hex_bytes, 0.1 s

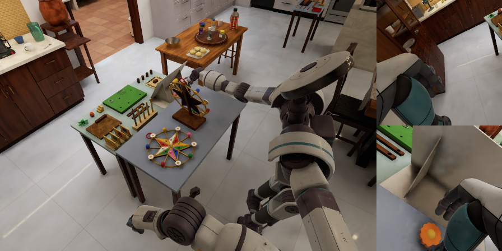R -56 1223 1627, -3 100 2, -85 -4 53, 65, tips 21 15 153, 34 100 155, 9 100 154. L -129 754 270, -4 100 1, 95 4 -30, 50, tips 21 -23 153, 34 -93 155, 9 -93 155. Base. Camera 2085, -1 71 70, 100 2 0

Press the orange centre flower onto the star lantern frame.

7FF7FC807800800800745800800800800800800800800800800800800800800800933800800800800800800800800800800800800
